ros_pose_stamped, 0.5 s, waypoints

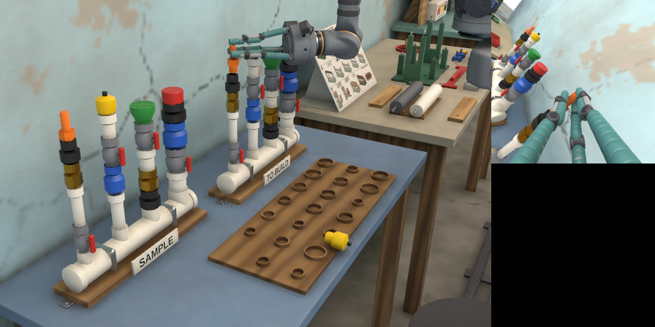R 672 363 1165, 71 71 -1, -2 2 100, 20. Base. Camera -55 1526 1504, 46 -78 -43, -86 -51 0
pose: {position: {x: 0.6715, y: 0.3632, z: 1.1647}, orientation: {x: 0.262, y: 0.659, z: 0.647, w: 0.279}}
gripper: {position: 0.0196}
base: {forward: 0.0000, left: 0.0000, turn_left: 0.000}

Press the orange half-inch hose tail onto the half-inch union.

pose: {position: {x: 0.6734, y: 0.3625, z: 1.1455}, orientation: {x: 0.262, y: 0.653, z: 0.653, w: 0.280}}
gripper: {position: 0.0004}
base: {forward: 0.0000, left: 0.0002, turn_left: 0.000}
